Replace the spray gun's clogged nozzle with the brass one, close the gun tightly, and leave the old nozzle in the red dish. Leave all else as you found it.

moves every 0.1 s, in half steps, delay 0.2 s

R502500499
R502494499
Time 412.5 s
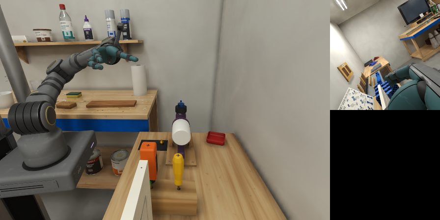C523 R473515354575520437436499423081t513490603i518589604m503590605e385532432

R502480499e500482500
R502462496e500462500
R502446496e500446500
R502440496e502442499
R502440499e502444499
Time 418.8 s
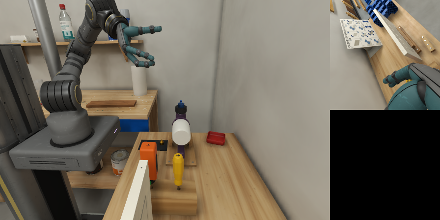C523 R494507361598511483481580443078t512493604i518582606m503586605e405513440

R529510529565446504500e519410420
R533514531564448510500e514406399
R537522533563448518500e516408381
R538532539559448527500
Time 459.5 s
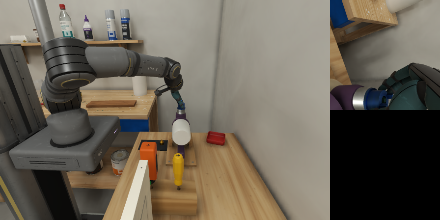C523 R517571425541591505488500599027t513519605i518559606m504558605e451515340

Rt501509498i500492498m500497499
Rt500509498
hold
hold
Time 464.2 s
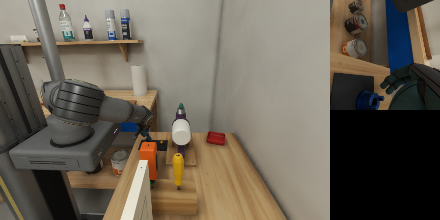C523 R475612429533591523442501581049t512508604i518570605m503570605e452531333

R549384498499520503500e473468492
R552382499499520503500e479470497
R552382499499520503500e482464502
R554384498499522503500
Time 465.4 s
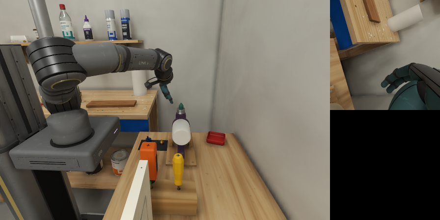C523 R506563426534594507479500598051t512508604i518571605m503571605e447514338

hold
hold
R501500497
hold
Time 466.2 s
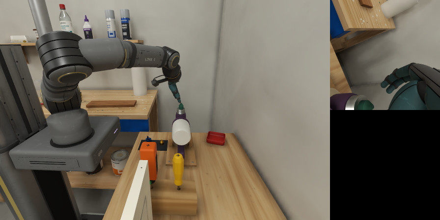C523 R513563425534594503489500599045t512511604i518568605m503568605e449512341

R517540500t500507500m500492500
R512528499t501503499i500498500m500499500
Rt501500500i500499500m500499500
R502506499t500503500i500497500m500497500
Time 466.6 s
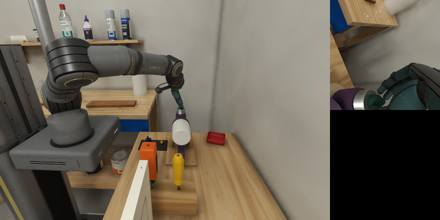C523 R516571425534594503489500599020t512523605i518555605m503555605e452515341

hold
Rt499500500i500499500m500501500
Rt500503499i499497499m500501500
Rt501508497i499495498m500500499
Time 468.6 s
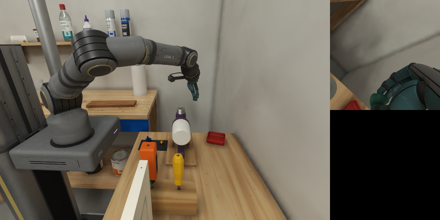C523 R535564429523597497525497597016t513525604i518554605m503553604e460511353

R591558521503546512500t501509498i499492498
R593572520505546511500
R590586519505544511500t501509498m500498499
R579602517504538509500
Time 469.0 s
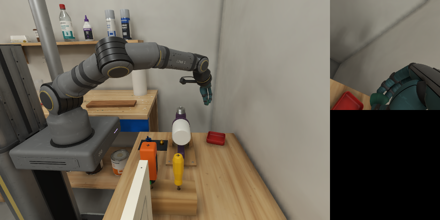C523 R549572432513599495550498586015t513526604i518554605m503552605e467514365

R565616514503532508500
R546626510502522506500
R528630505502514503500
R514622503500508500500
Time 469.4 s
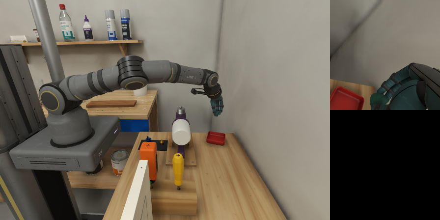C523 R562589435506600495568500573015t512526604i517554606m503552604e475527379

R504604499
R502568499
hold
R499510498
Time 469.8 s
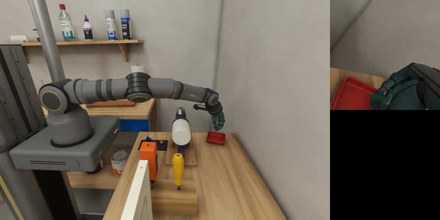C523 R565609436505600495572500570015t512526604i517554606m503552604e478540385

hold
hold
hold
R499516498
R499532498
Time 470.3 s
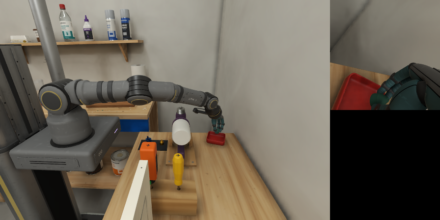C523 R565612436505600495572500570015t512526604i517554606m503552604e478542386

R499544498
R501544497
R499536498
R500524500
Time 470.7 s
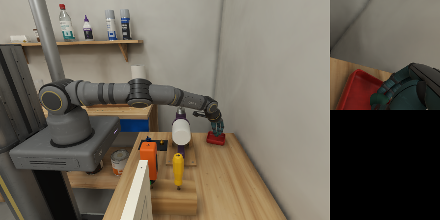C523 R565617436505600495572500570015t512526604i517554606m503552604e478545387

R500514500
hold
hold
hold
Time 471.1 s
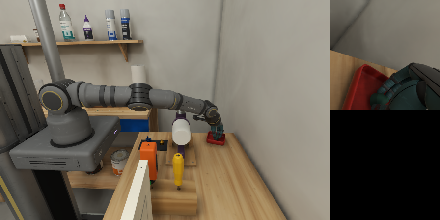C523 R565621436505600495572500570015t512526604i517554606m503552604e478549388

hold
R499498498500498500500t501505499i500496499m500499500
Rt501500500i500499500m500499500
Rt500499500i500501500m500501500
Rt500498500i500502500m500502500
R500496500t500498500i500502500m500503500
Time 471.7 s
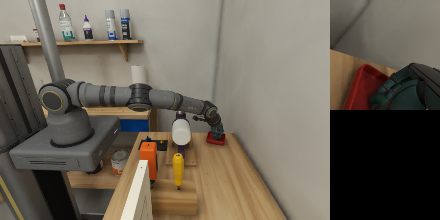C523 R565622436505600495571500570016t513525604i518554606m503552605e478550388

R500492500t500498500i500503500m500504500
R500466500t500492500i500508500m500509500e502480489
R498436504t500487500i500513500m500514501e503460479
R493406519500496500500t500487500i500513500m500513501
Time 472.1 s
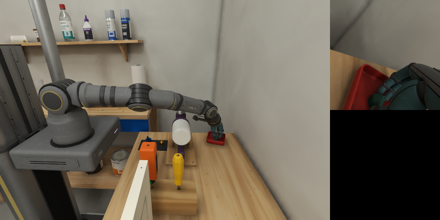C523 R565621436505600495571500570022t513522604i518557606m503556605e478549388

R490390538501490497500t500491500i500508499m500509500
R482384556499484496500
R474386566498480494500
R454396565498472494500
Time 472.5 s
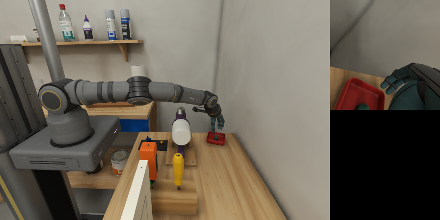C523 R564608439506600495570500572047t512510605i518570606m503569605e478542386

R430412557497466492500
R403440541498462489500
R380468523498458489500
R366496508498458489500
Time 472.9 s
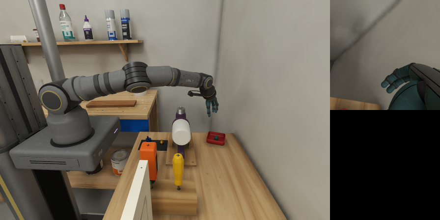C523 R556589451512599495556498583050t513508605i518571605m503571605e475526384

R362510499498458489500e466444429
R360518496498458489500
R361518495498458489500
R360518493496458491500
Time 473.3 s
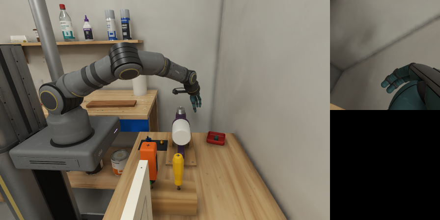C523 R537587453519598497537496593050t513508605i518571605m503571605e471517375

R362520492496458491500
R367530481496456491500
R374540467498456489500
R393554444499458491500
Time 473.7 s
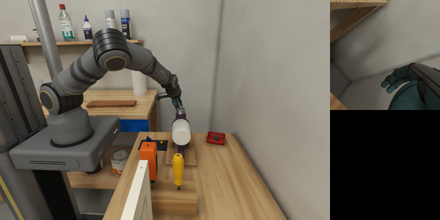C523 R514590453526597500513496599050t513508605i518571605m503571605e464509367

R412564427499460491500
R440574410498466494500
R460578401498470494500
R476574407498476494500
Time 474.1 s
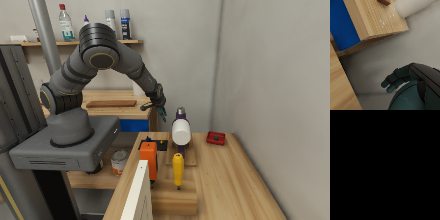C523 R493600443532594506485498599051t513508605i518571605m503571605e460511354

R485562421499482496500
R491540451499488498500
R497520473
hold
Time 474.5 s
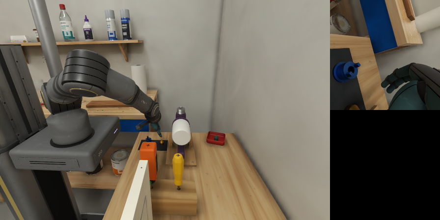C523 R489611430534593510473499596051t513508605i518571605m503571605e457522341

hold
hold
hold
R509516503t500506500i500494500m500495500
R516534506t500512500i500488500m500489500
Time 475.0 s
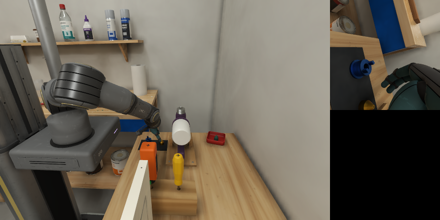C523 R489613426534593511470500595051t513508605i518571605m503571605e455526337

R520544508t500513500i500488500m500488500
R519544507t500511500i500488500m500488500
R514532503t500507500
R508520502t500503499i500498500m500499500
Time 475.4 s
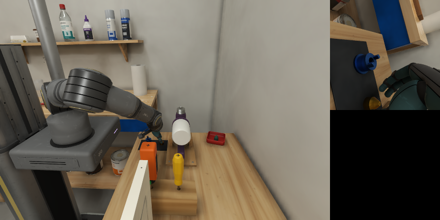C523 R491619428534594511470500595029t513519605i518560605m503560605e458529339

R503510501t500501500i500499500m500499500
hold
Rt500504499i500497499m501498499
Rt501509498i500494499m501497499
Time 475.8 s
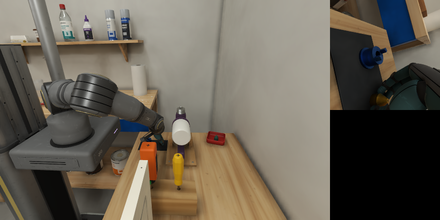C523 R493622428534594511470500595020t513523604i518555605m503556605e460532340

Rt501511497i500493498m500496499
hold
R502484499i499492498
R502460499e485484488
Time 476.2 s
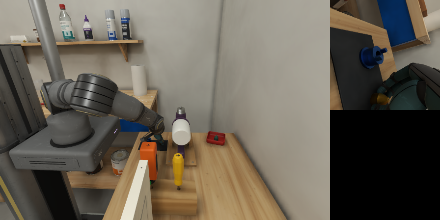C523 R493622428534594511470500595015t513526604i518554605m504553604e460532341

R500428500499502498500e474468483
R497402499500504500500e464452483
R496386501500506500500e458446480
R494380499500506500500e454446482
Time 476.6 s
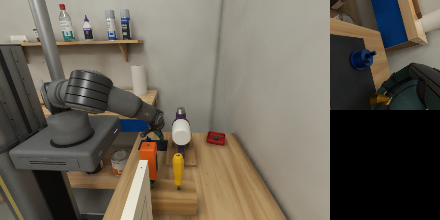C523 R493615428534593510471500596015t513526604i517554605m503553604e458530339

R493378500500506500500
R493376500500506500500
R496376501500508500500
R503376501500508500500
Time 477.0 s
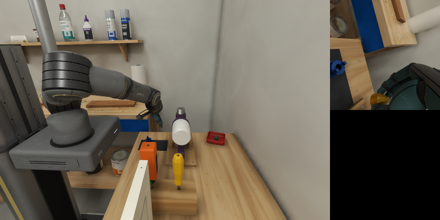C523 R492594428535593509474500597015t513526604i517554605m503553604e451521336

R521384498501510502500
R546396493501510502500
R574422491502512499500
R598452487502512499500
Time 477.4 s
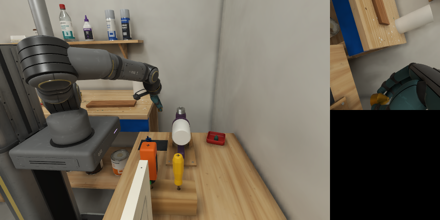C523 R493574428535593507479501598015t513526604i517554605m503553604e444514335

R605482487500512500500
R598502487500510500500
R573508490
R543506493
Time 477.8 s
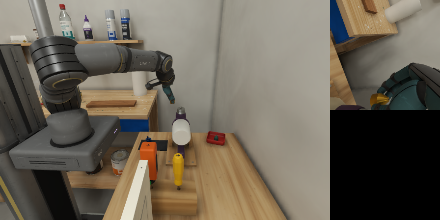C523 R511566426535594505487500599015t513526604i517554605m503553604e450515339

hold
hold
hold
hold
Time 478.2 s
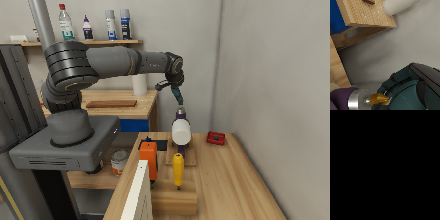C523 R516567425536593504488500599015t513526604i517554605m503553604e452516340

R500506500502502503500
R500512500503500505500
R502518499503500505500t500508498m501498499e509522496
R502522499
R502522499
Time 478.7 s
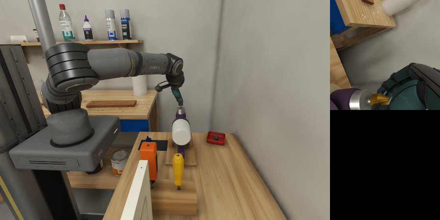C523 R516569425534594505488499599015t512526604i517554605m503553604e453518340

R500518500
hold
hold
hold
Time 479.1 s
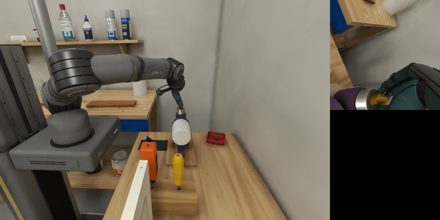C523 R516572425533594506488498599015t512525604i517553605m504553604e454520339

Rt501506498i500494498
R500500500500498500500t500502500i500498500m500499500
Rt500499500i500501500m500501500
Rt500499500i500502500m500502500
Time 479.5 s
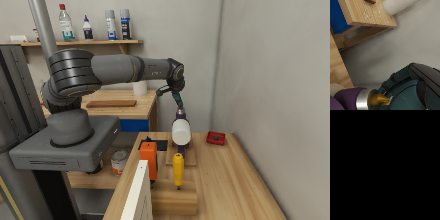C523 R516572425533594506488498599015t512525604i517553605m504553604e454520339

Rt500499500i500503500m500503500
R499494498t500498500i500503500m500503500
R491474497t501495500i500507500m500506500
R476454497500498500500t501489500i500511500m500511501
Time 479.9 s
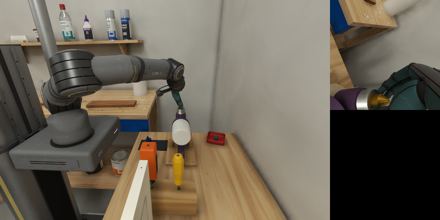C523 R516572425533594506487498599019t511523604i517555605m504555604e454520339

R447454500501486497500t501485500i500515500m500516501
R418470504501474497500t501483500i500517500m500518501
R401496507501462494500i500512500m500512500
R395522508501458494500
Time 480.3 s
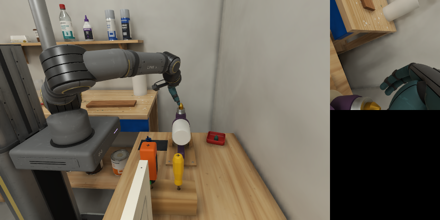C523 R511566425534594507483498599045t512511605i517569605m504569605e451518338

R404552507501462494500t500497500
R415578506501468497500
R428598505501474497500e497544481
R437608504501478497500
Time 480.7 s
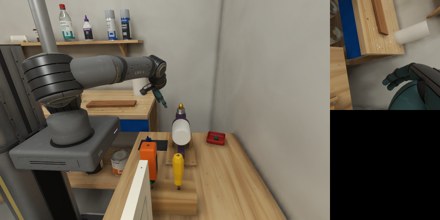C523 R494570427535592515462499592063t513501604i517578605m504577605e446521333

R445612504501480497500
R446614502500482500500
R448614501500482500500
R448612501499484498500
